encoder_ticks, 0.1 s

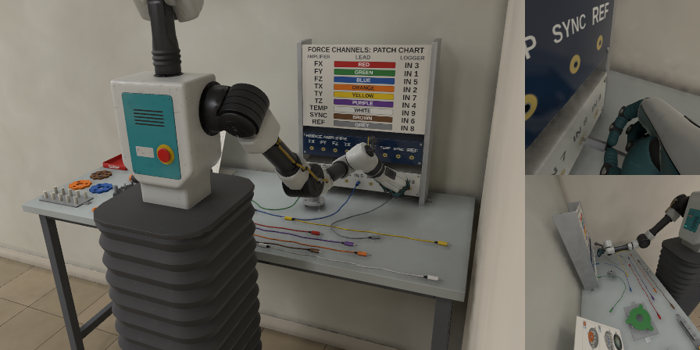R joints 36 11 49 -30 -58 104, 631 -434 54, 48 2 -88, 4 -100 -1, 0, tips 18 36 107, 22 53 108, 7 45 63, -10 43 56, -22 42 51. Torso joints 439. Base. Camera -923 -680 736, 84 41 -36, 42 -91 -5
2460,2169,2600,1703,1390,3230,0,18,36,107,22,53,108,7,45,63,-10,43,56,-22,42,51,439,0,0,2048

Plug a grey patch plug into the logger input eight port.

2478,2163,2570,1694,1402,3237,1,19,45,102,21,45,103,7,45,63,-10,43,56,-21,42,51,439,0,0,2048
